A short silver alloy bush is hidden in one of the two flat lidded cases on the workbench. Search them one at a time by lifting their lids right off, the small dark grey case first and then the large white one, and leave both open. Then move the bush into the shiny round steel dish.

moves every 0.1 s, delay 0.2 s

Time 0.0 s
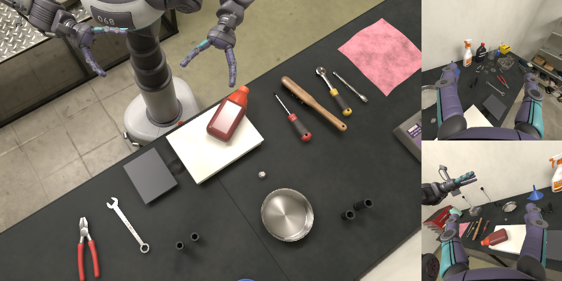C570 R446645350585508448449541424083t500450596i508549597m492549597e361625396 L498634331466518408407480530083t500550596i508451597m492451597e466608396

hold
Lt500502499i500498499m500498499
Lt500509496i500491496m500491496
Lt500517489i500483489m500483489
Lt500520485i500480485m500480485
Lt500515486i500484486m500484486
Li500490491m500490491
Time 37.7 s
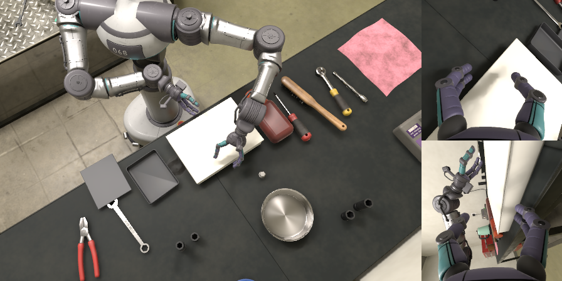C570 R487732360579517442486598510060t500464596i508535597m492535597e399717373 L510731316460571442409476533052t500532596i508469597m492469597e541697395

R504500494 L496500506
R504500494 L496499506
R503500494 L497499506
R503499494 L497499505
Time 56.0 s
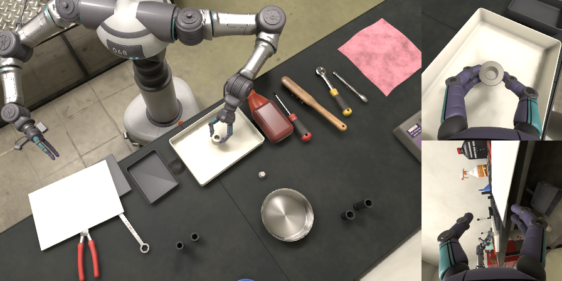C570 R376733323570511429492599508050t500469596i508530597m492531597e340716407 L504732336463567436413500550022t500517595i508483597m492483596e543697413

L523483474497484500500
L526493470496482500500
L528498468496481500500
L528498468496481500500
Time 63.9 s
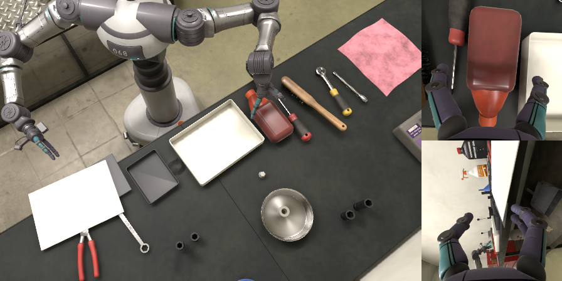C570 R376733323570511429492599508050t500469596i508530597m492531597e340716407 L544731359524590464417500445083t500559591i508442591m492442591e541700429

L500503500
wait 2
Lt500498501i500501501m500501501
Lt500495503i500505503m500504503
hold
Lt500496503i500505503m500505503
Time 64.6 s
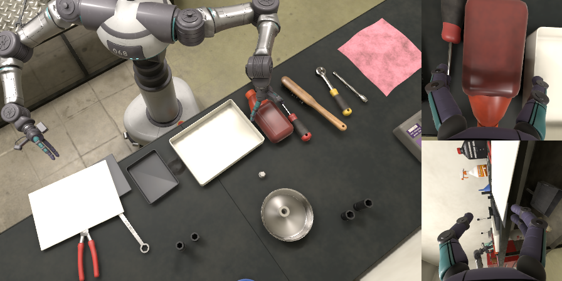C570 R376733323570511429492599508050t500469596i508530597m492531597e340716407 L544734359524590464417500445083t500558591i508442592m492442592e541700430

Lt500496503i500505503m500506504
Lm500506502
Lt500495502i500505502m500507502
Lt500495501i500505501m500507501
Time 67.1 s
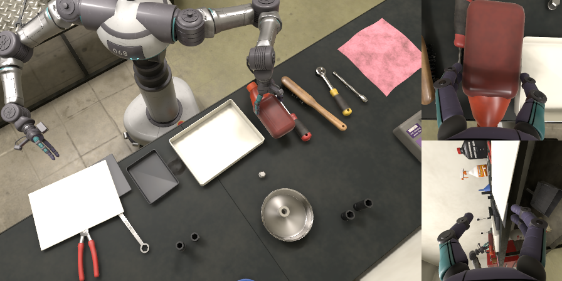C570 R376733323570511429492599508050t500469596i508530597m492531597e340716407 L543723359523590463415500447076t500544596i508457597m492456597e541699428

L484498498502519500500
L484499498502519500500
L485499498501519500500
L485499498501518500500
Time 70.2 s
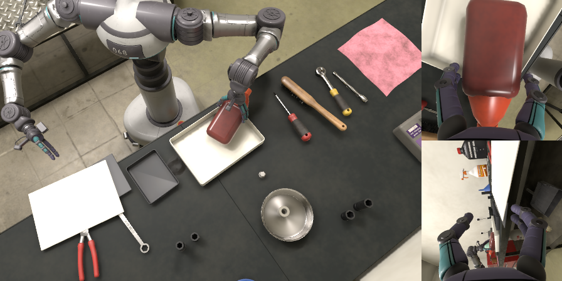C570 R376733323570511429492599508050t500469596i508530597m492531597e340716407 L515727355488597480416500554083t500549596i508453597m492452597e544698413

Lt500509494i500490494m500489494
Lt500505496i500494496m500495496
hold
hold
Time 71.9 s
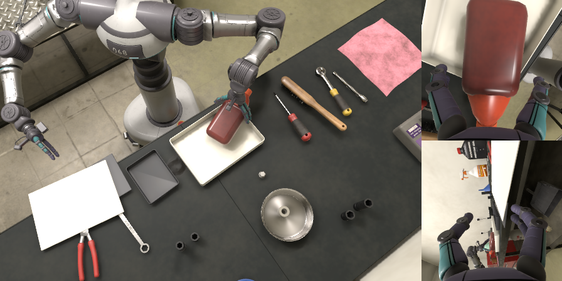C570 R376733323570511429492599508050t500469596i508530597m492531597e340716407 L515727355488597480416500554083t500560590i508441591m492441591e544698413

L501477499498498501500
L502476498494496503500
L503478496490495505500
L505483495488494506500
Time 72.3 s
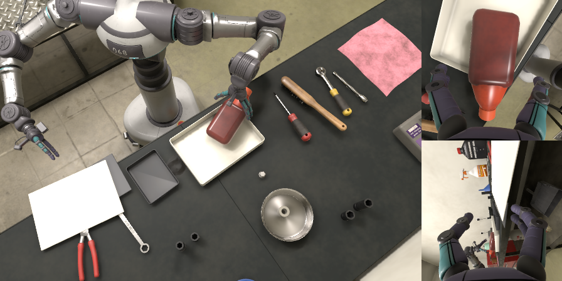C570 R376733323570511429492599508050t500469596i508530597m492531597e340716407 L516719355487597479415500553083t500560590i508441591m492441591e544697410

L505486495486493507500
L504488495486492507500
L504490495488493506500
L503492496490495505500e499502511
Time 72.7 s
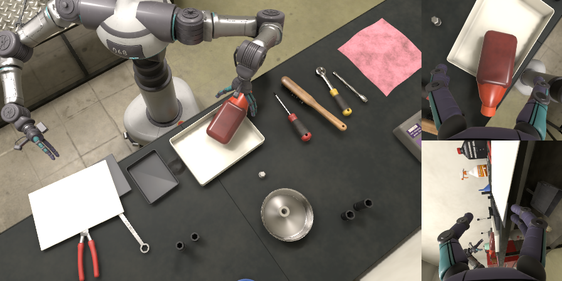C570 R376733323570511429492599508050t500469596i508530597m492531597e340716407 L517711353482591462411501545083t500560590i508441591m492441591e543699414

L502493497492496504500
L502494497493496503500
L502495498495497502500
hold
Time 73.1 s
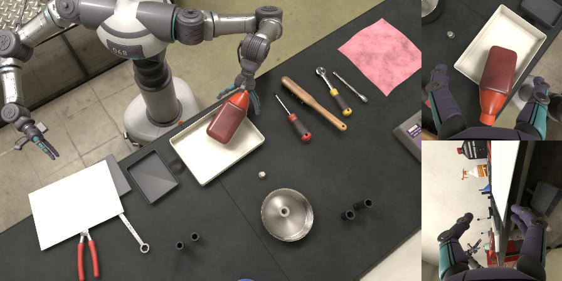C570 R376733323570511429492599508050t500469596i508530597m492531597e340716407 L518707351479582447407501537083t500560590i508441591m492441591e543700419

hold
hold
hold
hold
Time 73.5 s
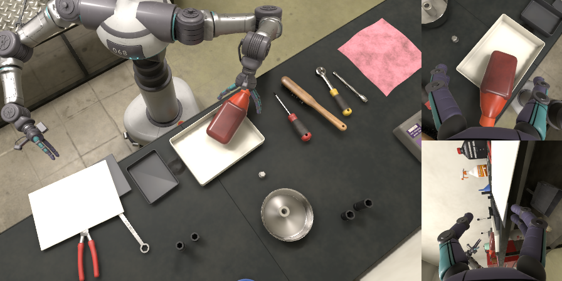C570 R376733323570511429492599508050t500469596i508530597m492531597e340716407 L519706350479579442406501534083t500560590i508441591m492441591e543701420

hold
hold
hold
hold
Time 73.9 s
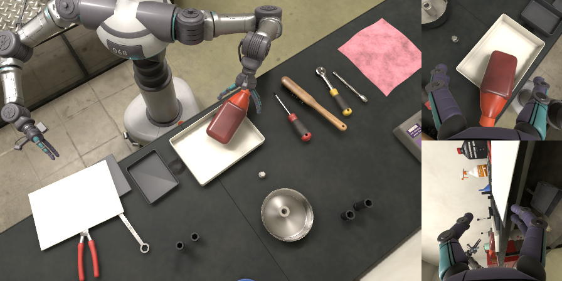C570 R376733323570511429492599508050t500469596i508530597m492531597e340716407 L519706350479579442406501535083t500560590i508441591m492441591e543701420

hold
hold
hold
hold
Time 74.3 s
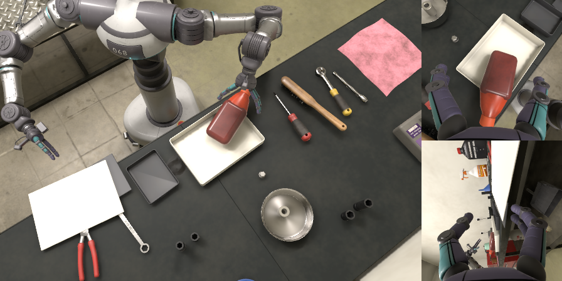C570 R376733323570511429492599508050t500469596i508530597m492531597e340716407 L519706350479579442406501535083t500560590i508441591m492441591e543701420

done
